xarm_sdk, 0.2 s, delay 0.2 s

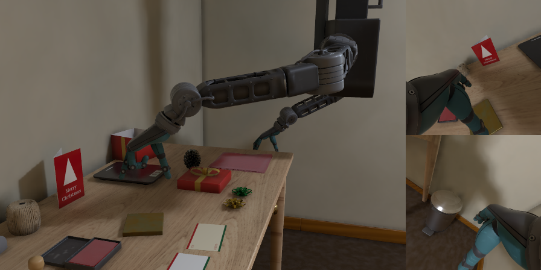R 353 -395 624, 0 0 -100, 100 0 0, 96, tips 15 -12 123, 21 106 124, 4 106 125, -13 107 122. L 488 762 882, 2 -1 -100, -94 -33 -2, 72, tips 15 12 123, 15 -105 124, 7 -44 74, -10 -40 66. Base. Camera 56 1632 1222, 29 -92 -24, -95 -30 -1
right.set_servo_cartesian([353.4, -395.1, 623.9, -180.0, 0.0, 90.1])
right.set_gripper_position(850)
right.move_thumb(14.9, -12.0, 123.1)
right.move_index(21.1, 105.6, 124.2)
right.move_middle(3.9, 106.3, 125.3)
right.move_ring(-12.5, 106.7, 121.6)
left.set_servo_cartesian([488.4, 761.9, 882.4, -179.0, -0.9, -70.8])
left.set_gripper_position(636)
left.move_thumb(14.7, 12.2, 123.0)
left.move_index(14.9, -105.4, 123.8)
left.move_middle(6.7, -43.8, 74.0)
left.move_ring(-9.7, -39.7, 66.2)
base.move(0.0, 0.0, 0.0)

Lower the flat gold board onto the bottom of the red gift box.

left.set_servo_cartesian([484.9, 771.5, 868.4, -179.4, -0.5, -70.0])
left.set_gripper_position(633)
left.move_thumb(14.7, 12.3, 123.1)
left.move_index(15.0, -105.7, 123.9)
left.move_middle(6.7, -43.7, 74.1)
left.move_ring(-9.7, -39.6, 66.2)
base.move(0.1, 0.0, 0.0)
